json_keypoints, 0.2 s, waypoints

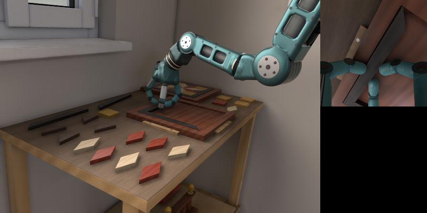R 514 142 14, 9 4 -100, -87 -48 -10, 26, tips 0 -24 137, 17 10 136, -18 10 135. Base. Camera -275 598 308, 83 -47 -30, -47 -88 8
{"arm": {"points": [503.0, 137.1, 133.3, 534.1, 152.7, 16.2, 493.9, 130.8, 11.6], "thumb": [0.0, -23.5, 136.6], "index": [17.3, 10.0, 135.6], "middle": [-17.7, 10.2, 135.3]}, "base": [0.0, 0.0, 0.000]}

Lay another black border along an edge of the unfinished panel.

{"arm": {"points": [504.0, 137.0, 134.0, 534.9, 153.5, 16.7, 492.8, 130.0, 12.3], "thumb": [0.0, -24.5, 136.6], "index": [18.8, 11.0, 135.9], "middle": [-19.1, 11.2, 135.6]}}
